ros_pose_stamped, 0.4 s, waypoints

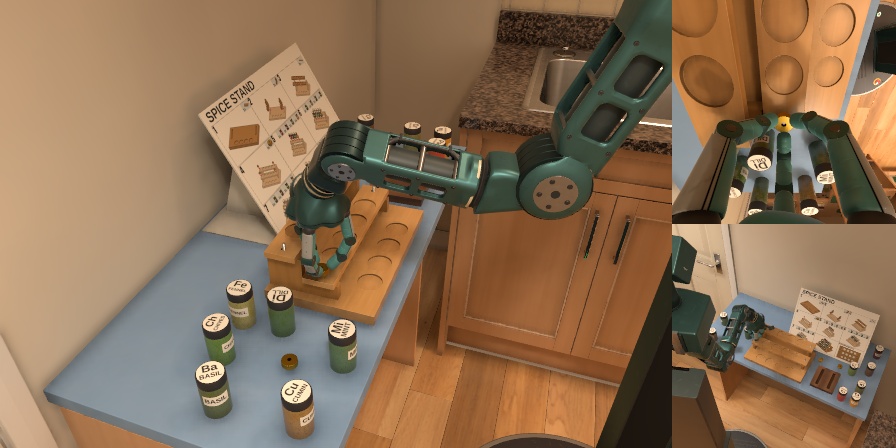R 499 -108 91, 0 0 -100, -65 76 0, 17, tips 0 -17 154, 14 8 153, -14 8 152. Base. Camera 446 626 680, 3 -82 -57, -100 -2 -3
pose: {position: {x: 0.4986, y: -0.1080, z: 0.0914}, orientation: {x: -0.348, y: 0.938, z: 0.000, w: 0.001}}
gripper: {position: 0.0171}
thumb: {thumb_x: 0.0000, thumb_y: -0.0172, thumb_z: 0.1537}
index: {index_x: 0.0145, index_y: 0.0084, index_z: 0.1532}
middle: {middle_x: -0.0144, middle_y: 0.0083, middle_z: 0.1522}
base: {forward: 0.0000, left: 0.0000, turn_left: 0.000}

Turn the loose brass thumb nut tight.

pose: {position: {x: 0.4986, y: -0.1080, z: 0.0874}, orientation: {x: 0.098, y: 0.995, z: 0.000, w: 0.001}}
gripper: {position: 0.0203}
thumb: {thumb_x: 0.0000, thumb_y: -0.0207, thumb_z: 0.1548}
index: {index_x: 0.0146, index_y: 0.0079, index_z: 0.1533}
middle: {middle_x: -0.0154, middle_y: 0.0093, middle_z: 0.1532}
base: {forward: 0.0001, left: 0.0000, turn_left: -0.001}
